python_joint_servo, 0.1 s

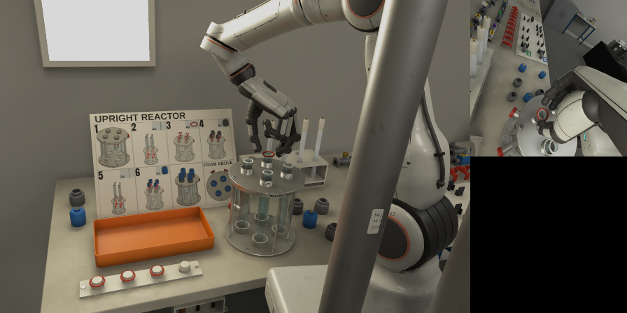R joints -30 14 100 -63 115 102, 495 123 245, 0 0 -100, -26 -96 0, 35, tips 21 38 177, 34 95 178, 9 95 178, -14 57 93, -31 55 85. Torso joints 494. Base. Camera -405 374 642, 89 -16 -42, -15 -99 7
arm.servo_j([-0.520, 0.251, 1.737, -1.107, 2.005, 1.776])
arm.gripper.move(0.035)
arm.move_thumb(0.021, 0.038, 0.177)
arm.move_index(0.034, 0.095, 0.178)
arm.move_middle(0.009, 0.095, 0.178)
arm.move_ring(-0.014, 0.057, 0.093)
arm.move_little(-0.031, 0.055, 0.085)
torso.move(0.494)
base.move(0.000, 0.000, 0.000)

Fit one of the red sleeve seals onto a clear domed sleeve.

arm.servo_j([-0.528, 0.251, 1.726, -1.127, 2.030, 1.767])
arm.gripper.move(0.026)
arm.move_thumb(0.021, 0.044, 0.177)
arm.move_index(0.034, 0.089, 0.178)
arm.move_middle(0.009, 0.090, 0.178)
arm.move_little(-0.030, 0.055, 0.085)
